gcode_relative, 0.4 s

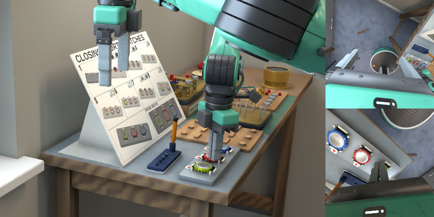R 457 -71 51, 1 0 -100, -60 80 0, 3. L 629 217 309, 0 0 -100, 0 -100 0, 110. Base. Camera 373 1141 545, 17 -94 -30, -98 -19 4

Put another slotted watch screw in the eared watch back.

T1 G91 G1 X4.4 Y3.5 Z-5.1 A0.0 B0.0 C0.0 S4.8
